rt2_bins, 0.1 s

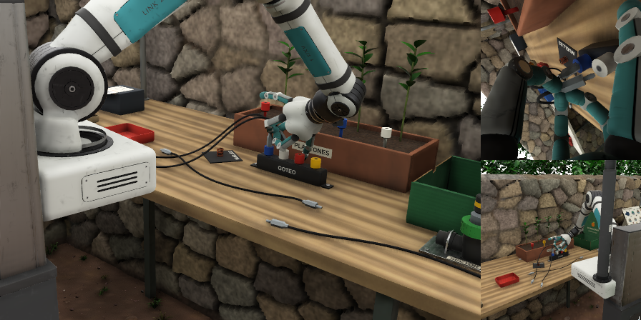R 627 52 107, 9 85 -52, -95 -8 -31, 5, tips 0 -11 131, 93 -31 144, 7 11 131, -4 6 131, -90 -29 145. Base. Camera -331 -832 476, 65 69 -33, 73 -68 4

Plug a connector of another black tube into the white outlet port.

0 129 129 126 127 129 129 255 128 127 130 128 128 128 128 129 129 127 129 130 128 128 128 128 128 128
